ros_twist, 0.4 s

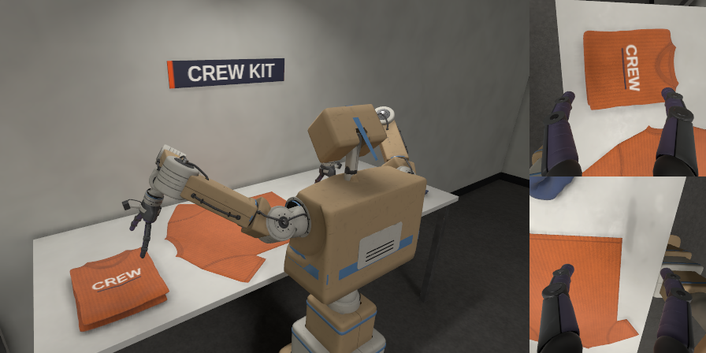R 387 -263 983, 0 -1 -100, -100 0 0, 126, tips 0 -74 146, 0 74 147. L 401 576 1022, 15 39 -91, 99 -4 15, 126, tips 0 74 146, 0 -74 147. Base. Camera -617 747 1633, 77 -51 -37, -55 -83 1

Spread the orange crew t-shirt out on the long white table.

right_twist: {linear: {x: 0.005, y: -0.003, z: -0.029}, angular: {x: 0.00, y: 0.00, z: 0.00}}
right_gripper: {position: 0.099}
right_thumb: {thumb_x: 0.000, thumb_y: 0.033, thumb_z: 0.000}
right_index: {index_x: 0.000, index_y: -0.039, index_z: 0.000}
left_twist: {linear: {x: -0.035, y: -0.108, z: -0.024}, angular: {x: -0.12, y: 0.05, z: 0.00}}
left_gripper: {position: 0.099}
left_thumb: {thumb_x: 0.000, thumb_y: -0.033, thumb_z: 0.001}
left_index: {index_x: 0.000, index_y: 0.041, index_z: 0.001}
cmd_vel: {linear: {x: 0.000, y: 0.000}, angular: {z: 0.000}}
